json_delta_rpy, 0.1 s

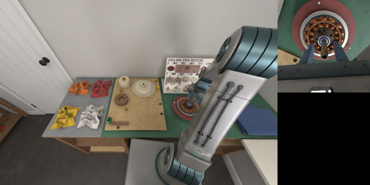R 451 -164 132, 0 0 -100, -73 -68 0, 47. Base. Camera 0 158 716, 64 7 -77, 10 -99 0

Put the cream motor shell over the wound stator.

{"arm": {"position": {"x": 0.5, "y": 0.9, "z": 18.9}}}
